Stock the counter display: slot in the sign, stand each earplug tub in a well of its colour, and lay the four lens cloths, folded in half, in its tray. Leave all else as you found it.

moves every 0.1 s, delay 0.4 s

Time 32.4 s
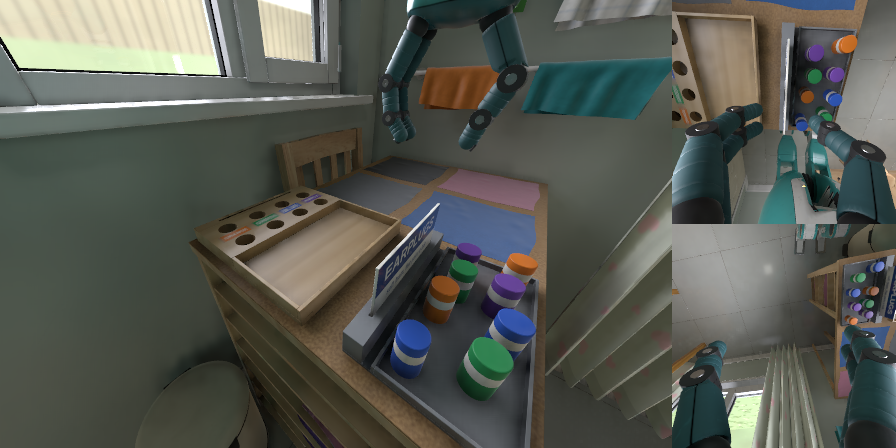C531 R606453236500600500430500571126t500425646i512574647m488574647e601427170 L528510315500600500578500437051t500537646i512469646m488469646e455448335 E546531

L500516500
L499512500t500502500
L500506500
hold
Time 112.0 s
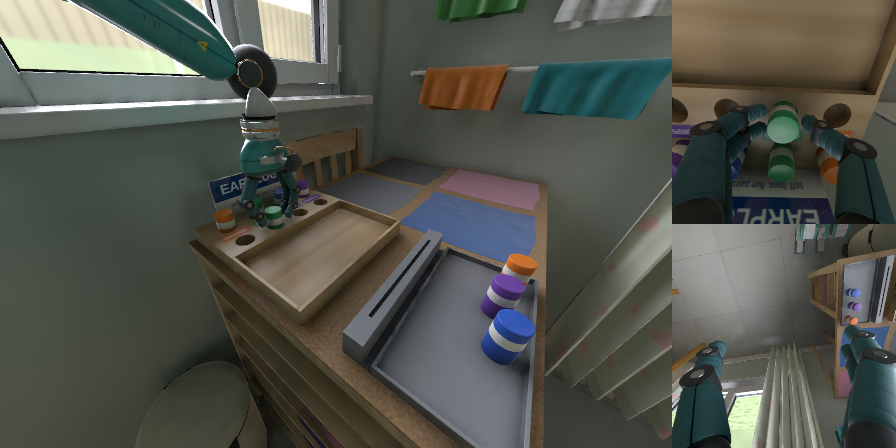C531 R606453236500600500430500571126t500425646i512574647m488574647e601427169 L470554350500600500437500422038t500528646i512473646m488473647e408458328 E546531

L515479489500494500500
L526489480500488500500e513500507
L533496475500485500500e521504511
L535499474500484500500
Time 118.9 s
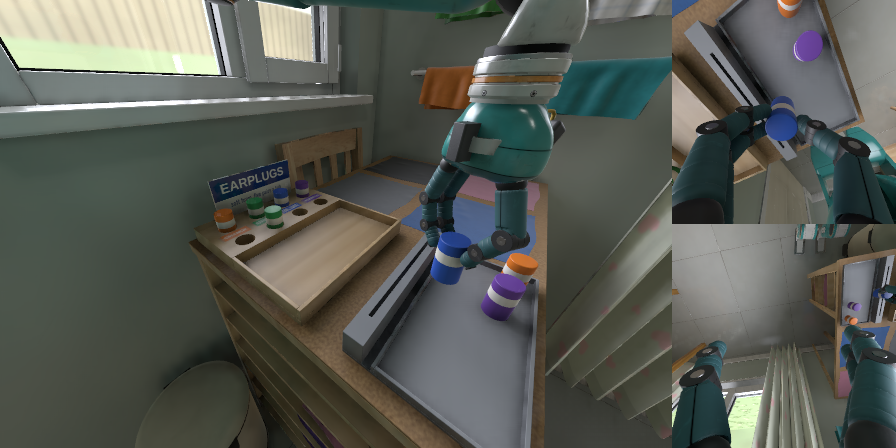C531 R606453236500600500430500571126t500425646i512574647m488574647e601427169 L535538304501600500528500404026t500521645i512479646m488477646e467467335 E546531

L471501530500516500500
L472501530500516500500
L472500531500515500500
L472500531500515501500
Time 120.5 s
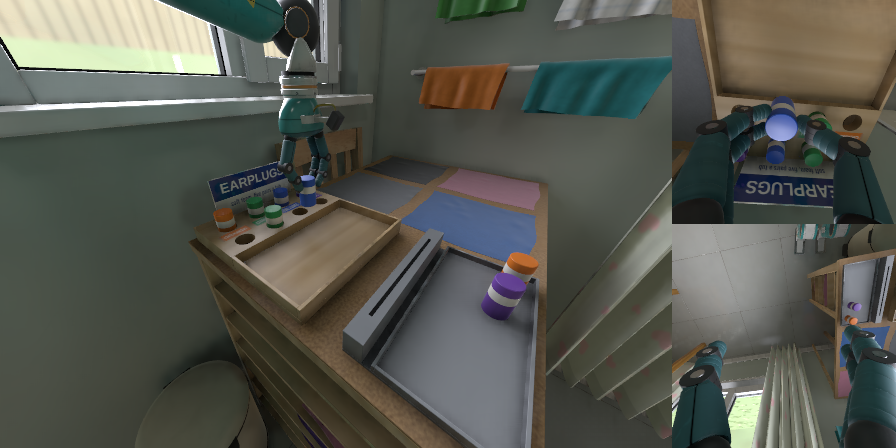C531 R606453236500600500430500571126t500425646i512574647m488574647e601427170 L487539357500600500441500419026t500521645i512479646m488477646e418458332 E546531

hold
hold
hold
L501500499
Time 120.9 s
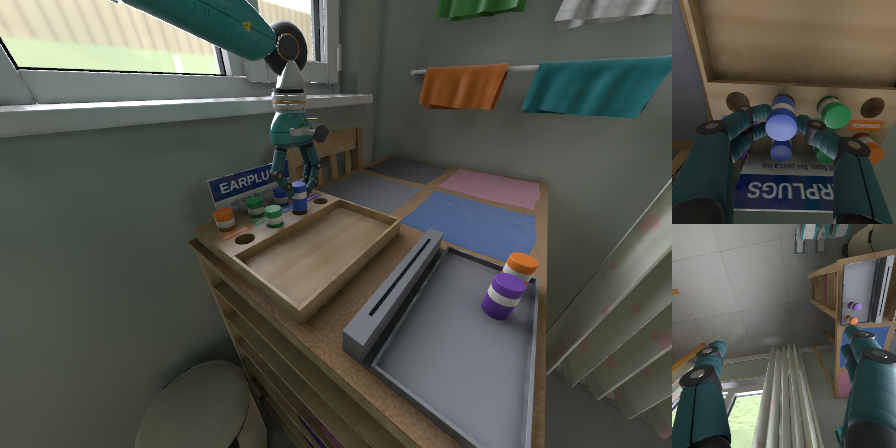C531 R606453236500600500430500571126t500425646i512574647m488574647e601427170 L481546363500600501437500422026t500521645i512479646m488477646e417460332 E546531

L501500498
L501501498
L500501499
L500503500
L500503500
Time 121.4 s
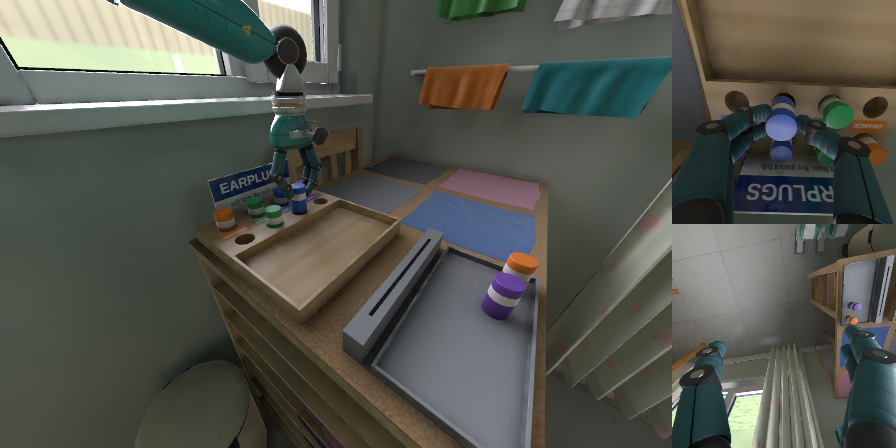C531 R606453236500600500430500571126t500425646i512574647m488574647e601427170 L481546364500600501437501422026t500521645i512479646m488477646e417460332 E546531

L500504500
L500504500
L499504500
L499504500
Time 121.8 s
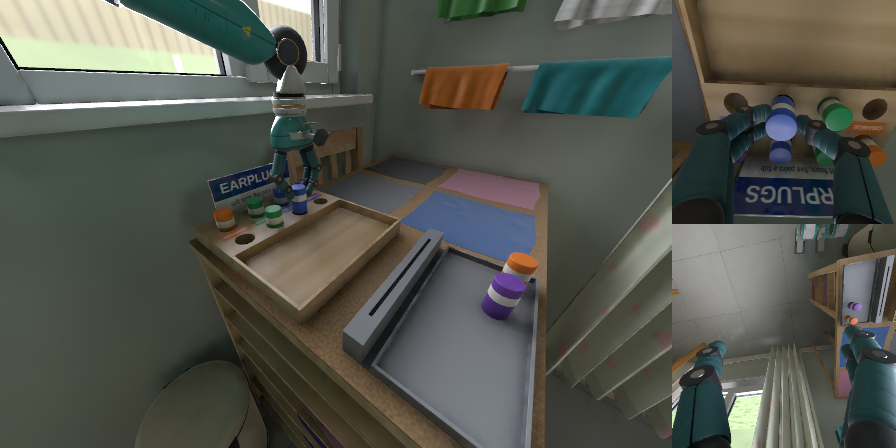C531 R606453236500600500430500571126t500425646i512574647m488574647e601427170 L481547363500600501437501422026t500521645i512479646m488477646e417460332 E546531

hold
hold
hold
L500502500
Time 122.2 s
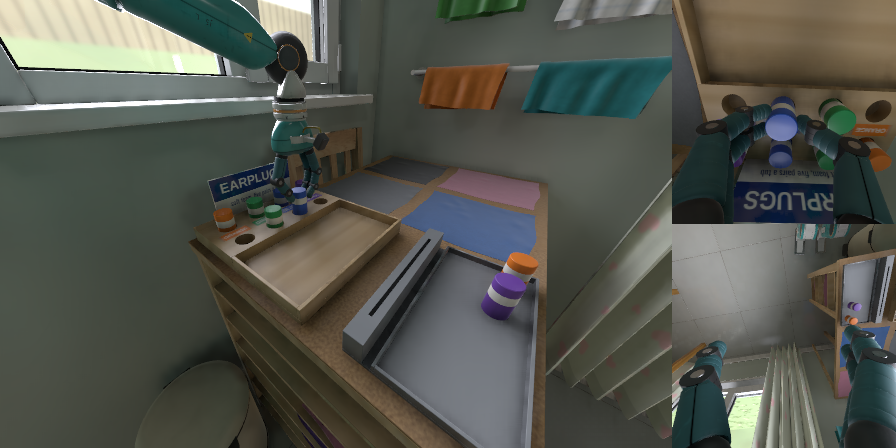C531 R606453236500600500430500571126t500425646i512574647m488574647e601427170 L481548363500600501437501422026t500521645i512479646m488477646e418461332 E546531

L500504500
L500506500
L501506500
L501505500
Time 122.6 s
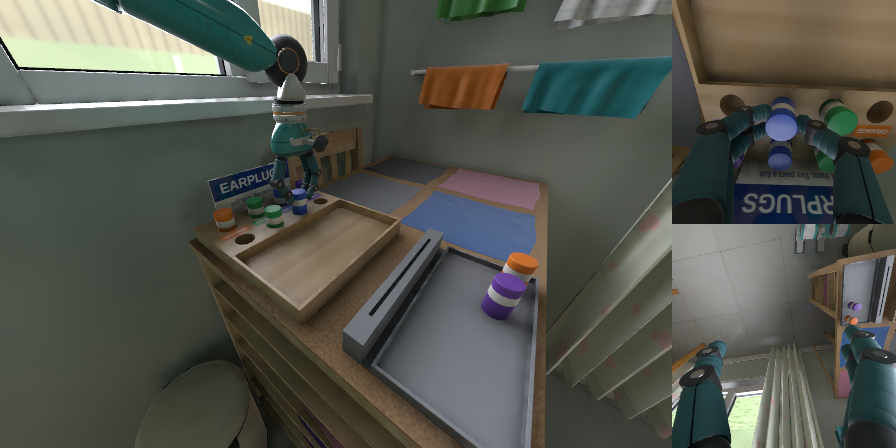C531 R606453236500600500430500571126t500425646i512574647m488574647e601427170 L481549363500600501437501422026t500521645i512479646m488477646e418461332 E546531

L500505500
hold
hold
hold
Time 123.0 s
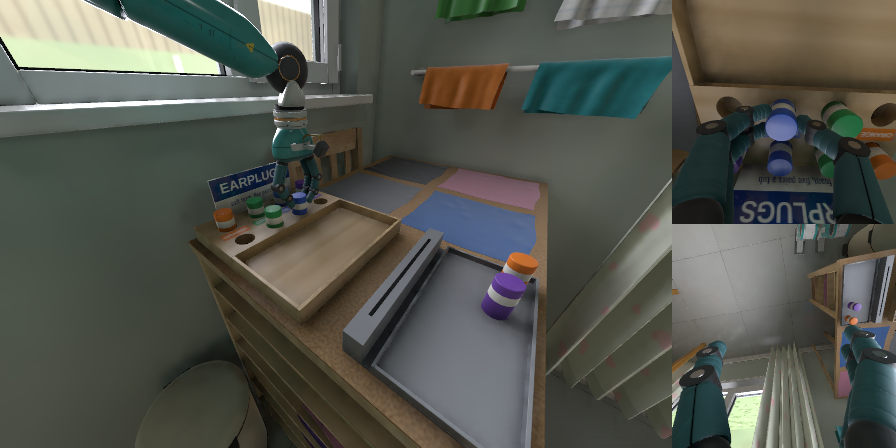C531 R606453236500600500430500571126t500425646i512574647m488574647e601427170 L481551363500600501437501422026t500521645i512479646m488477646e418462333 E546531

Lt500495499i500504499m500504499
Lt500501500i500501500m500501500
Lt500501500i500498500m500498500
Lt500502500i500497500m500497500
Lt500503500i500496500m500496500
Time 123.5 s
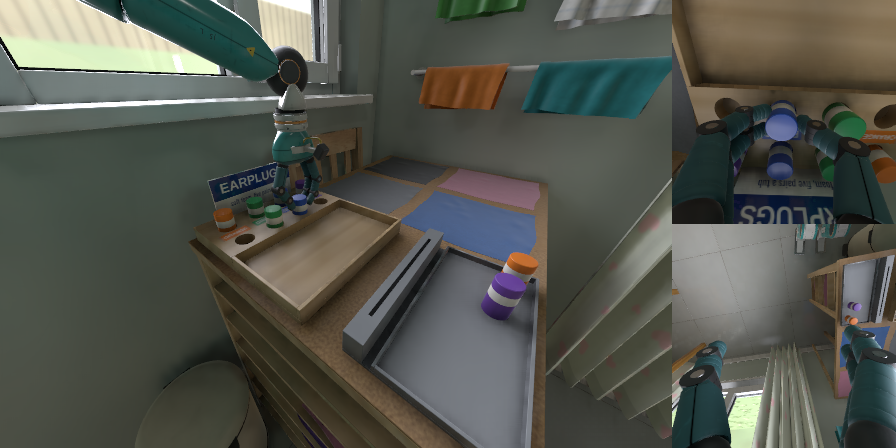C531 R606453236500600500430500571126t500425646i512574647m488574647e601427170 L481553363500600501437501422026t500521645i512479646m488477646e418463333 E546531

Lt500506500i500496500m500496500
Lm500498500
Lt500503500
hold
hold
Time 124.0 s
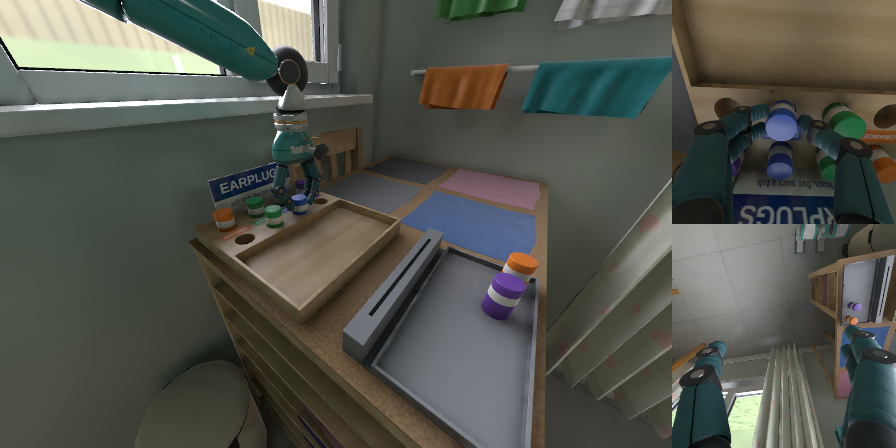C531 R606453236500600500430500571126t500425646i512574647m488574647e601427170 L481553363500600501437501422032t500524646i512476646m488474647e418463333 E546531

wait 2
L500492500t500502500i500498500m500498500
L500484500
L502475499i500498500
L505472497500499500500
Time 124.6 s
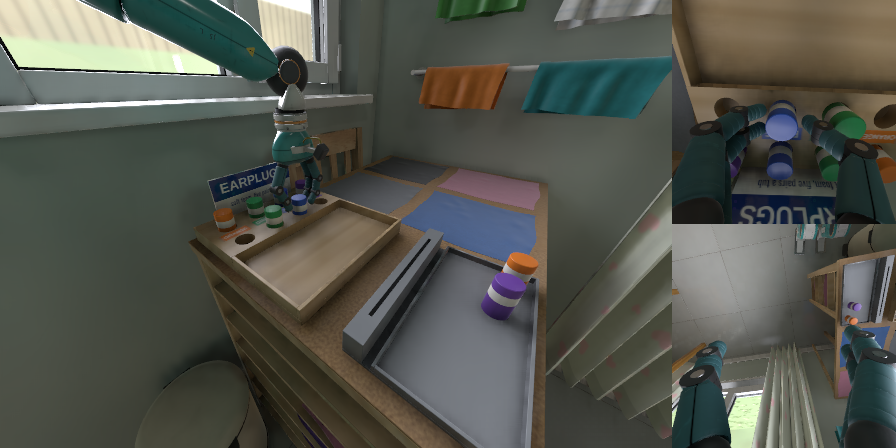C531 R606453236500600500430500571126t500425646i512574647m488574647e601427170 L481553363500600501437501422039t500529646i512473646m488472647e418463333 E546531

L517479490500496500500e506491501
L530489483499492500500
L537495480499490500500
L539499479500490500500
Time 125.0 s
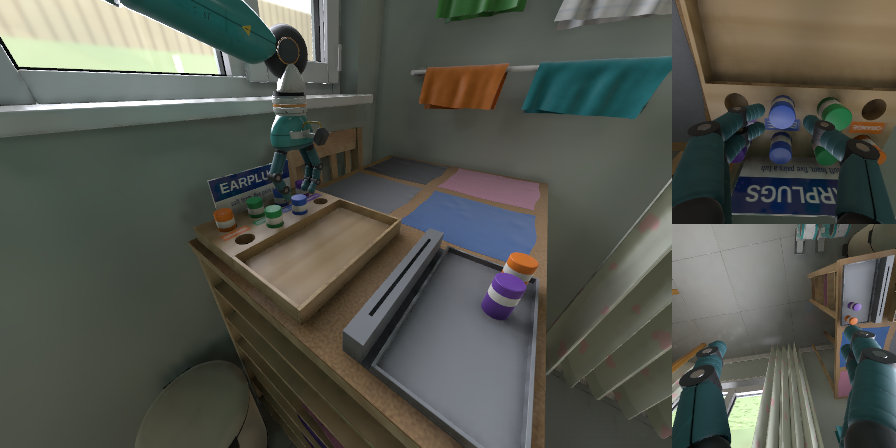C531 R606453236500600500430500571126t500425646i512574647m488574647e601427170 L481544363500600501437501422042t500530646i512471647m488471647e417460332 E546531

L539500479500490500500
L539501480500490500500
L538501479500490500500
L539500479500490500500
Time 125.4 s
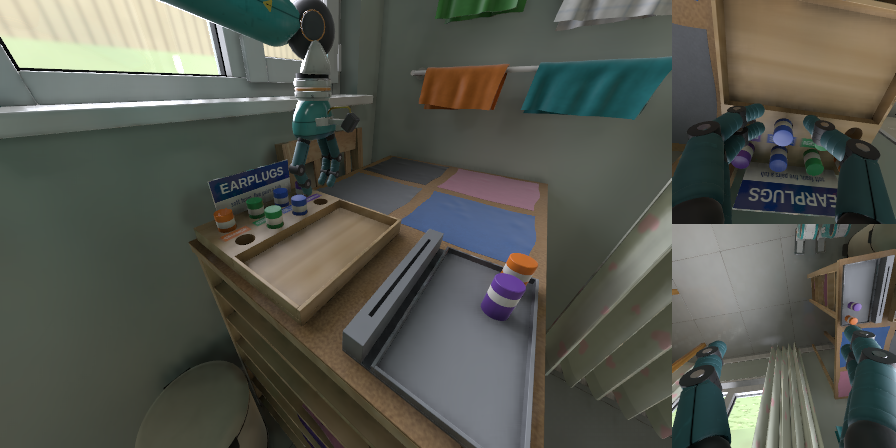C531 R606453236500600500430500571126t500425646i512574647m488574647e601427170 L492540357500600500445500416043t500531646i512471647m488471647e423460334 E546531

L538501479500490500500e534504502
L538501479500490499500
L538500479500490499500
L539500479500490500500
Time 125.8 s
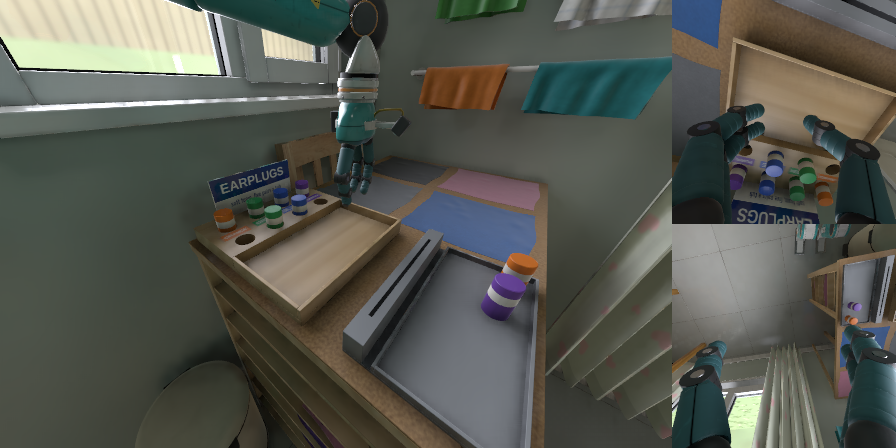C531 R606453236500600500430500571126t500425646i512574647m488574647e601427170 L512540346500600500461500408043t500531646i512471647m488471647e437464337 E546531

L538500479500490500500
L538501479500490500500
L539500480500490500500
L539500479500490500500
